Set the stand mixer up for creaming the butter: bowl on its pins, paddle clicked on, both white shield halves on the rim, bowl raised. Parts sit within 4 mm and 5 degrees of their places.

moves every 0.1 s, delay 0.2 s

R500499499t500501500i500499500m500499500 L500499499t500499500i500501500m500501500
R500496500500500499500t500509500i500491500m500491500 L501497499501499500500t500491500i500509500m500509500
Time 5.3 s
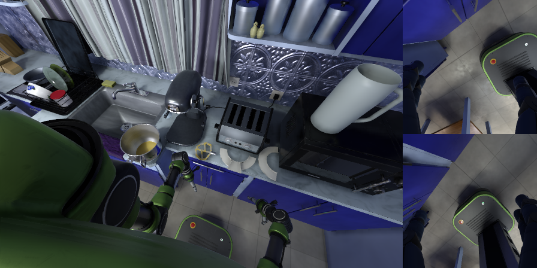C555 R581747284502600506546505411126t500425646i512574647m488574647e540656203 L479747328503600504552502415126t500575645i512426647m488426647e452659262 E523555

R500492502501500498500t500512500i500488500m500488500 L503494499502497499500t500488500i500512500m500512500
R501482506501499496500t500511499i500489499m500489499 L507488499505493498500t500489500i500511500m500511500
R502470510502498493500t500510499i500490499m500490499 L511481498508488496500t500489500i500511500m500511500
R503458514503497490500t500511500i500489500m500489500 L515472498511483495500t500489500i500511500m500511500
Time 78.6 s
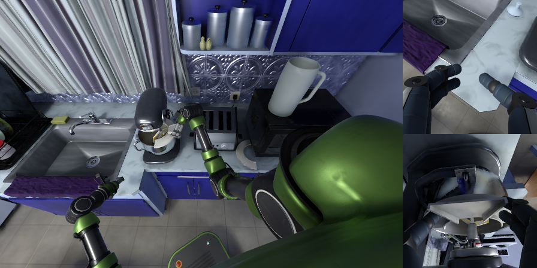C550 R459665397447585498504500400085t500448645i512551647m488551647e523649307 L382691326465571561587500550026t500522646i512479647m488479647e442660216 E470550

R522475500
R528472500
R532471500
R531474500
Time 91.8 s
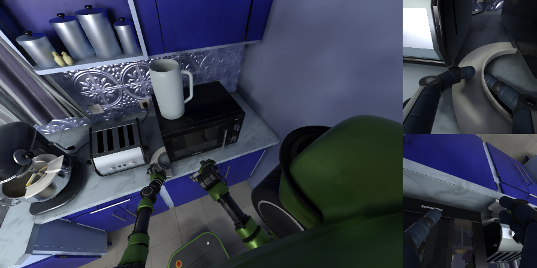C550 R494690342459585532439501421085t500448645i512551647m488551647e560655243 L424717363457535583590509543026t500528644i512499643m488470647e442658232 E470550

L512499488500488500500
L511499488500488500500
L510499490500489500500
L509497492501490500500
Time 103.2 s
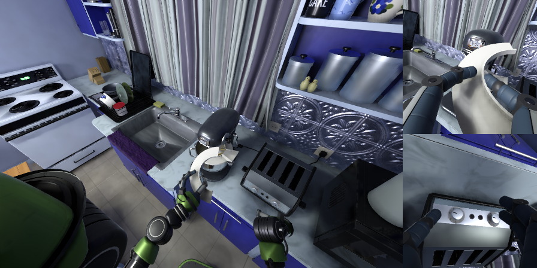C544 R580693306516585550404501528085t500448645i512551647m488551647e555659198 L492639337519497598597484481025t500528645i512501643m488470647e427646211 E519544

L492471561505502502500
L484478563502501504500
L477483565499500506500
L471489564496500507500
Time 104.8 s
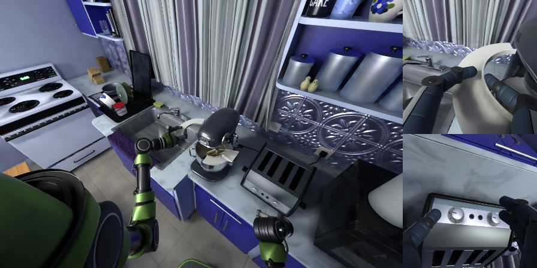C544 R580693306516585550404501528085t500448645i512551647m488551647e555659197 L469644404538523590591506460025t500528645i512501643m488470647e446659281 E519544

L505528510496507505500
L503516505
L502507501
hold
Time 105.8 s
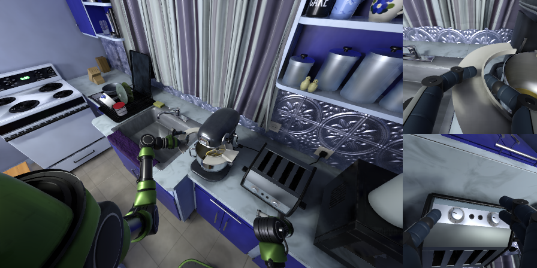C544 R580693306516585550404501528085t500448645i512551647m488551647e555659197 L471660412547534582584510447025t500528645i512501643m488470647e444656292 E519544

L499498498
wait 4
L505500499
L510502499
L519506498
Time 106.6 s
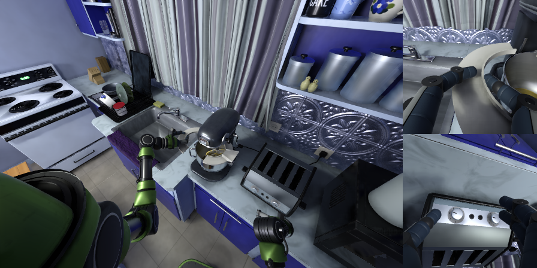C544 R580693306516585550404501528085t500448645i512551647m488551647e555659197 L471660411547534582584510447025t500528645i512501643m488470647e444656292 E519544

L526508498
L532510498500499500500
L534510498
L534510496
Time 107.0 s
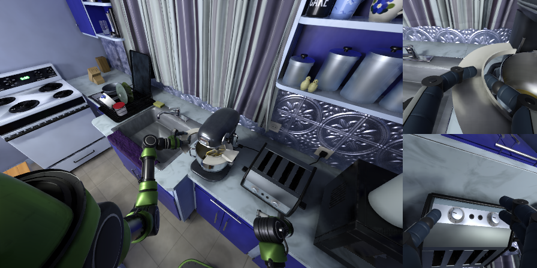C544 R580693306516585550404501528085t500448645i512551647m488551647e555659197 L475661411547534582584510447025t500528645i512501643m488470647e446656291 E519544

L531509494
L527507491
L523504489
L521503488
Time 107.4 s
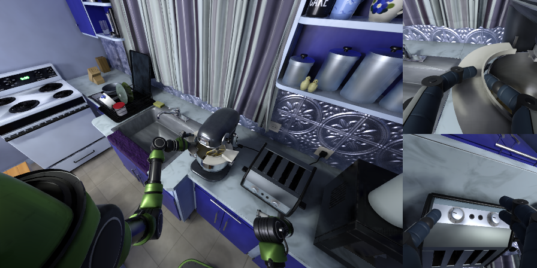C544 R580693306516585550404501528085t500448645i512551647m488551647e555659197 L485665411546534582585510448025t500528645i512501643m488470647e449657289 E519544

L518502488
L515502490
L511501492
L507500495
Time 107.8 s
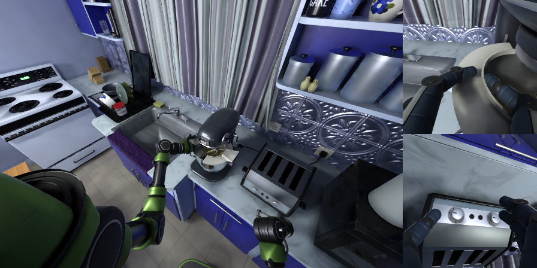C544 R580693306516585550404501528085t500448645i512551647m488551647e555659197 L492666408546534582585510448025t500528645i512501643m488470647e450658286 E519544

hold
hold
L500499498
hold
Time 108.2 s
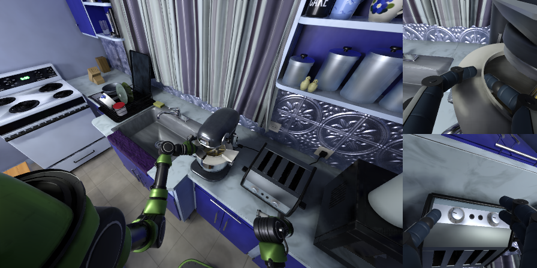C544 R580693306516585550404501528085t500448645i512551647m488551647e555659197 L495667406546534582585510448025t500528645i512501643m488470647e451658284 E519544

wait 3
L500500499
L500501499
L501503499501500501500
L501505499
L501506499
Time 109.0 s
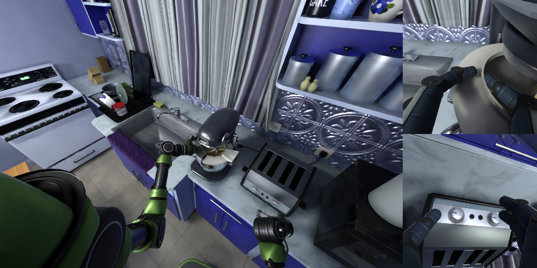C544 R580693306516585550404501528085t500448645i512551647m488551647e555659197 L495667406546534582585510448025t500528645i512501643m488470647e451658284 E519544

L500507499
L500506499
L500505499
hold
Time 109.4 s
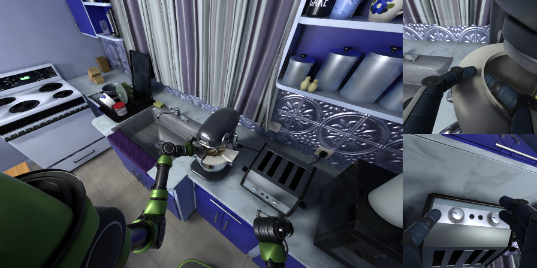C544 R580693306516585550404501528085t500448645i512551647m488551647e555659197 L496669406546533582585512448025t500528645i512501643m488470647e451659284 E519544

L500501499
hold
hold
Lt500494499m500512497
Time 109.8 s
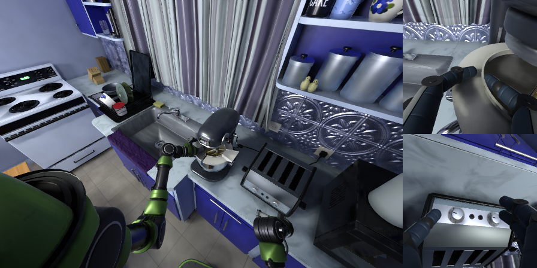C544 R580693306516585550404501528085t500448645i512551647m488551647e555659197 L496670406546533582585512448025t500528645i512501643m488470647e451659284 E519544

Lt500498500m500504499
Lt500501500i500499500m500499500
Lt500502500i500498500m500498500
Lt500503500i500496500m500497500
Lt500504500i500495501m500496500
Lt500511500i500479503m500490500
Li500470503m500493500
Li500472502m500498500
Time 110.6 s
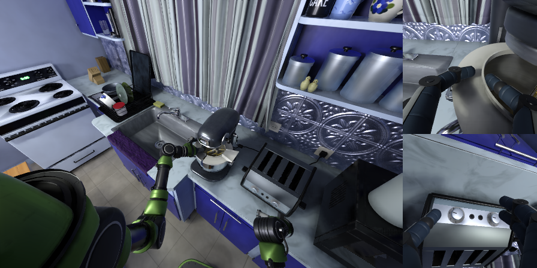C544 R580693306516585550404501528085t500448645i512551647m488551647e555659197 L496670406546533582585511448032t500531645i512498643m488467647e451659284 E519544

Lt500501500i500482501m500503500
Lt500497500i500491500
L499497499
L499494499
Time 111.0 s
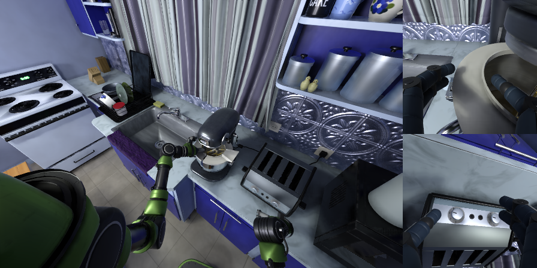C544 R580693306516585550404501528085t500448645i512551647m488551647e555659197 L496670406546533582585511448059t500541645i512468646m488461647e451659284 E519544

L494489500
L488484501
L477482502
L466483502
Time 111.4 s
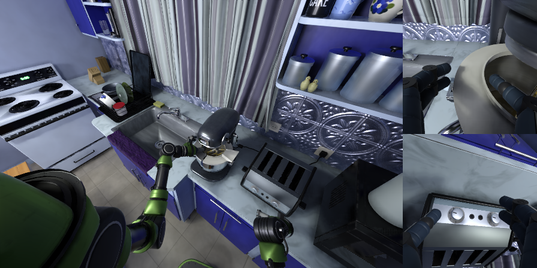C544 R580693306516585550404501528085t500448645i512551647m488551647e555659197 L495669406546533582585511448057t500538645i512464646m488463647e451659284 E519544

L455485501
L449487498
L448488495
L452490494
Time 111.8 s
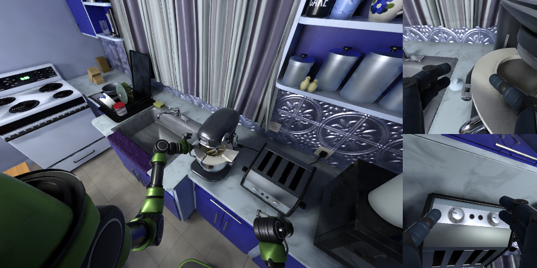C544 R580693306515585550404501528085t500448645i512551647m488551647e555659197 L486664407546533582585512448057t500538645i512464646m488463647e449658285 E519544

L461492494
L472494495
L483496496
hold
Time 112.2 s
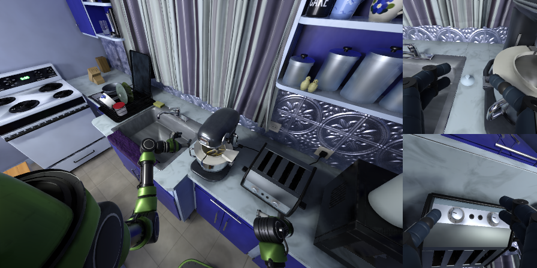C544 R580693306516585550404501528085t500448645i512551647m488551647e555659197 L471661406546533582585511448057t500538645i512464646m488463647e445658286 E519544

hold
hold
hold
R496498500502501502500t500509500i500492500m500492500 L501496498500499500500i500499500
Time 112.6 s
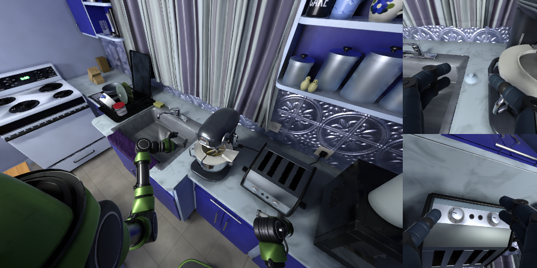C544 R580693306516585550404501528085t500448645i512551647m488551647e555659197 L467660405546533582585511448057t500538645i512464646m488463647e444658286 E519544

R492496501505502505500t500513500i500488500m500488500 L502491497500498501500
R483491505509504510500t500513500i500488500m500488500 L504482495500496502500
R476487509513506515500t500512500i500488500m500488500 L505474493499494503500
R469484514517509520500t500512500i500488500m500488500 L507463491499491504500
R466482519519511524500t500511500i500488500m500488500 L509455490499490505500
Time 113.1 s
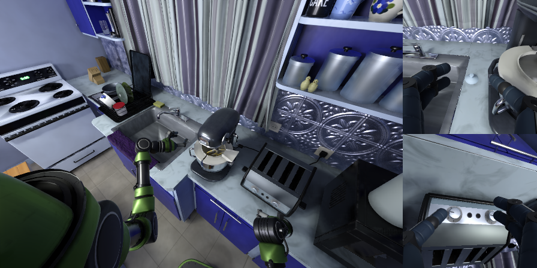C544 R578692306513584553405496530064t500459645i512541647m488541647e555659197 L467658405544534583585512449057t500538645i512464646m488463647e445658285 E519544

R467482524519513526500t500503500i500498500m500498500 L512450489499488505500
R470481529517513527500t500509498i500492498m500492498 L513448490498487505500
R474482534515514527500t500501500i500498500m500498500 L515448491498487504500
R478482539514514527500t500508499i500493499m500492499 L517449492498487503500
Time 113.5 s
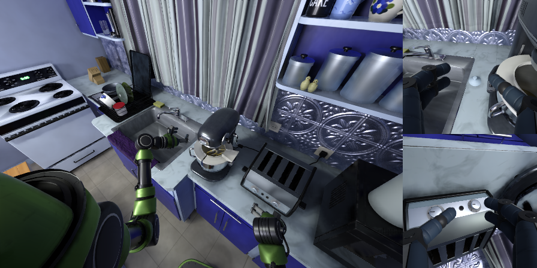C544 R568686312501574567412469537041t500471645i512529647m488529647e556659197 L469646403534537586589516458057t500538645i512464646m488463647e446658284 E519544

R482482544513515527500t500499501i500499501m500499501 L520452493498487502500
R485482548513516527500t500506499i500496499m500496499 L524455494497488501500
R488480553512517527500t500497501i500501501m500501501 L529459495496489500500
R491480557511518528500 L534462497495490499500
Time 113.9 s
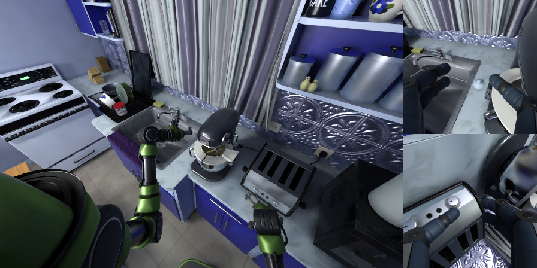C544 R560681324493562578432440542030t500477644i512524646m488524646e556661205 L474631401520540589594519470057t500538645i512464646m488463647e449657288 E519544

R494480562509518528500 L539467498494490498500
R497480566507517528500 L543470500493490498500
R500482568505517527500 L547474501492491498500
R503485569504517526500 L550477502490491497500
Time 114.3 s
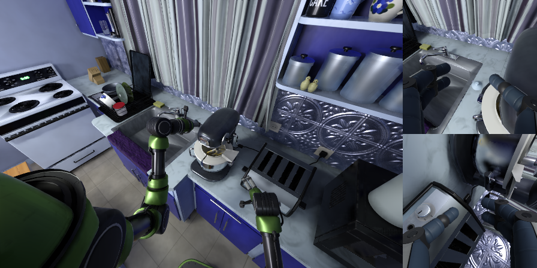C544 R557675342493549587461419543033t500474645i512525647m488525647e555662220 L483619400510545589597517481057t500538645i512464646m488463647e454654295 E519544

R506489567501516524500 L553480504489491497500
R508494566498516523500 L555483505488490498500
R510499565495515522500 L556486507488489499500
R511504564492515521500 L556489508487489499500
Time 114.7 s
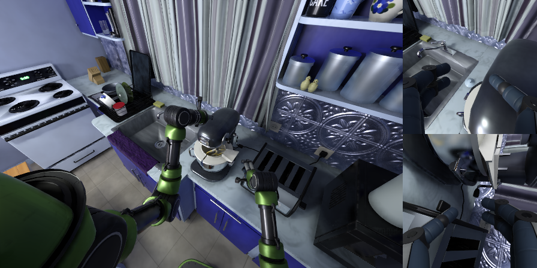C544 R557670363496544590494410543034t500474645i512525647m488525647e555661240 L498612401502554584599513489057t500538645i512464646m488463647e464648305 E519544

R512507561491514520500 L551492508488490499500
R511508555490513518500 L544494506489491499500
R509507543491510514500 L533496504492494500500
R506505530493507509500 L522496502494495500500
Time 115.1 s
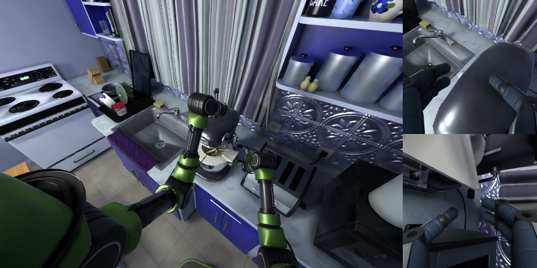C544 R560671384500549587522415548034t500474645i512525647m488525647e558654261 L515609403494565576599511499057t500538645i512464646m488463647e477639313 E519544

R503503516496504505500 L512497500
R501500507 L505498499
hold
hold
